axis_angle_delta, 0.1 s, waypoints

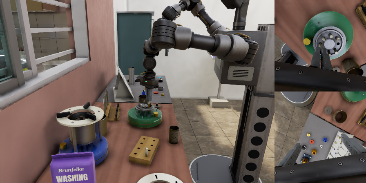R 500 -133 352, 0 0 -100, 62 78 0, 110. L 507 211 150, -1 0 -100, 77 -64 -1, 5. Base. Camera 299 1251 542, 24 -92 -31, -97 -26 0

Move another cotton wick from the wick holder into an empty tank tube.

right position: 0.0 0.0 0.0
left position: 0.0 0.0 -3.0; rotation: -0.43 -0.90 0.00 0.1; gripper: 0.0
